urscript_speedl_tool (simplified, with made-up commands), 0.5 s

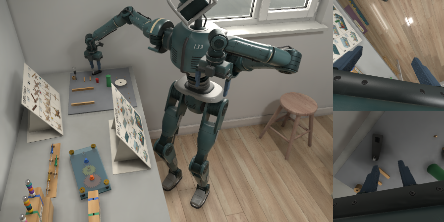R -459 1068 1784, 3 100 7, 94 -1 -34, 42. L 189 683 994, 0 100 0, 84 0 -54, 110. Base. Camera 1932, 1 63 78, 100 -2 0

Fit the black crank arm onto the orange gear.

right: speedl(in_tool([0.069, -0.035, 0.027, -0.06, 0.01, 0.68]), a=5)
right: rq_move(157)
left: speedl(in_tool([0.000, 0.000, 0.000, 0.00, 0.00, 0.00]), a=5)
left: rq_move(0)
set_base([0.000, 0.000, 0.000])
